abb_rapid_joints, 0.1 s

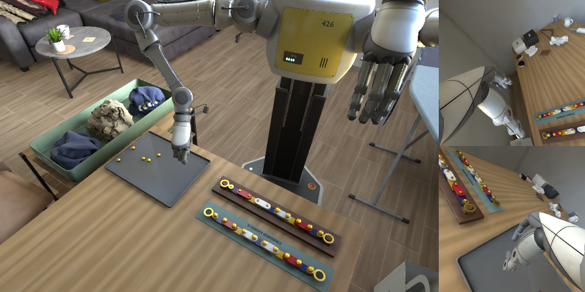R joints 40 86 -97 127 -12 -36 99, 440 -343 85, 0 0 -100, 97 26 1, 14, tips 16 30 122, 18 72 124, 7 47 80, -11 44 71. L joints 100 63 -58 123 83 -96 81, 580 127 582, 0 0 -100, -100 0 0, 104, tips 9 10 133, 25 -112 135, 6 -113 135, -11 -113 131. Torso joints 776. Base. Camera 1056 45 863, -66 -27 -71, -37 93 -1
T_ROB_R: MoveAbsJ [40.1,86.2,-97.5,126.8,-12.0,-35.7,98.6], vmax, fine, tool0;
T_ROB_R: g_MoveTo 13.9;
T_ROB_R: Set_thumb [16.2,29.6,122.4];
T_ROB_R: Set_index [17.6,72.3,123.5];
T_ROB_R: Set_middle [6.9,47.0,80.1];
T_ROB_R: Set_ring [-10.7,43.5,71.0];
T_ROB_L: MoveAbsJ [99.8,62.7,-58.1,122.8,83.2,-96.3,81.4], vmax, fine, tool0;
T_ROB_L: g_MoveTo 103.7;
T_ROB_L: Set_thumb [8.8,10.0,133.1];
T_ROB_L: Set_index [24.9,-112.4,134.9];
T_ROB_L: Set_middle [6.5,-112.6,135.3];
T_ROB_L: Set_ring [-11.3,-113.2,131.3];
Set_torso [775.5];
Set_base [0.0,0.0,0.0];

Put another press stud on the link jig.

T_ROB_R: MoveAbsJ [35.1,92.1,-94.1,122.4,-18.3,-27.2,104.8], vmax, fine, tool0;
T_ROB_R: Set_thumb [16.0,29.6,122.4];
T_ROB_R: Set_index [17.4,72.4,123.5];
T_ROB_R: Set_middle [6.9,47.1,80.4];
T_ROB_R: Set_ring [-11.0,43.7,70.4];
T_ROB_L: MoveAbsJ [99.8,62.7,-58.1,122.7,83.3,-96.3,81.4], vmax, fine, tool0;
Set_torso [774.5];
